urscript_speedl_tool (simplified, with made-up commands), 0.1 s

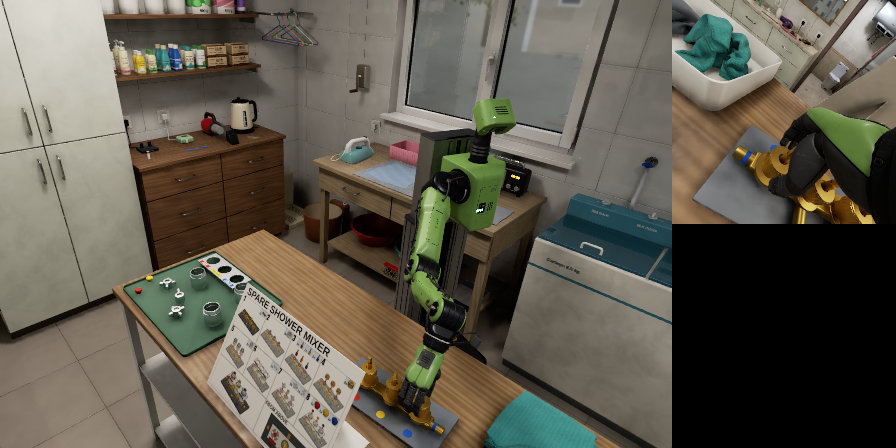R 239 875 737, 1 100 -1, -64 0 -77, 51, tips 14 13 124, 21 80 125, 4 79 125, -13 80 122. Base. Camera 1775, 2 47 88, 100 -3 0

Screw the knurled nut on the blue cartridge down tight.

speedl(in_tool([0.000, 0.000, 0.000, 0.00, -0.19, -0.32]), a=5)
rq_move(122)
set_thumb([0.000, 0.000, 0.000])
set_index([0.000, 0.000, 0.000])
set_middle([0.000, 0.000, 0.000])
set_ring([0.000, 0.000, 0.000])
set_base([0.000, 0.000, 0.00])
